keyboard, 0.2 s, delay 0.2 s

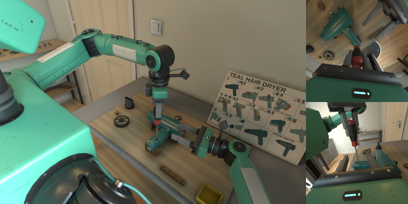R 104 475 472, -87 0 49, 49 1 87, 56. L 26 408 510, 1 100 -1, 5 -1 -100, 29. Base. Camera 651, 1 58 81, 100 -2 0

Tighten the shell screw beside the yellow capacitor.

L> a2 r1 w1 q24 x29
